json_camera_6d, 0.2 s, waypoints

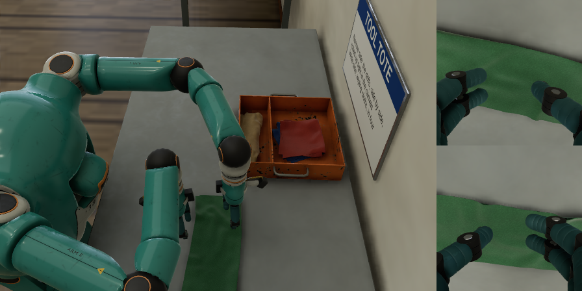R -88 205 1096, 14 70 70, -11 -69 71, 32, tips 0 -25 145, 12 24 146, -12 24 146. L 36 178 1113, 0 70 71, 10 71 -70, 44, tips 0 31 146, 12 -30 146, -12 -29 147. Base. Camera 1022, 0 -70 -71
{"right": {"position": [-0.088, 0.205, 1.096], "rotation": [-0.984, 0.175, 0.023, -0.107, -0.694, 0.712], "gripper": 0.032, "thumb": [0.000, -0.025, 0.145], "index": [0.012, 0.024, 0.146], "middle": [-0.012, 0.024, 0.146]}, "left": {"position": [0.036, 0.178, 1.113], "rotation": [0.995, -0.068, 0.071, 0.098, 0.708, -0.700], "gripper": 0.044, "thumb": [0.000, 0.031, 0.146], "index": [0.012, -0.030, 0.146], "middle": [-0.012, -0.029, 0.147]}, "base": [0.000, 0.000, 0.000]}

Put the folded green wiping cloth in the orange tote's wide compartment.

{"right": {"position": [-0.082, 0.201, 1.115], "rotation": [-0.986, 0.100, 0.135, 0.024, -0.710, 0.704], "gripper": 0.032, "thumb": [0.000, -0.025, 0.145], "index": [0.012, 0.024, 0.146], "middle": [-0.012, 0.024, 0.146]}, "left": {"position": [0.039, 0.197, 1.111], "rotation": [0.999, 0.025, -0.020, -0.032, 0.711, -0.703], "gripper": 0.044, "thumb": [0.000, 0.031, 0.145], "index": [0.012, -0.030, 0.146], "middle": [-0.012, -0.030, 0.147]}, "base": [0.000, 0.000, 0.000]}
